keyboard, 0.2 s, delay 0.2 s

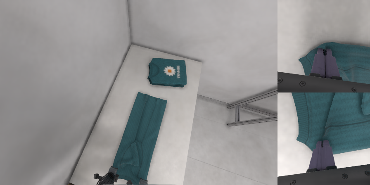R 22 986 -291, 3 100 9, 32 -9 94, 3. L -175 987 -225, 3 100 9, 31 -9 95, 6. Base. Head 0 69. Camera 1005, 0 93 36, 100 0 0

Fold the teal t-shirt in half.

R> a6 r7 s3 k1 j1 z27 L> d3 r7 s6 k1 j1 z25
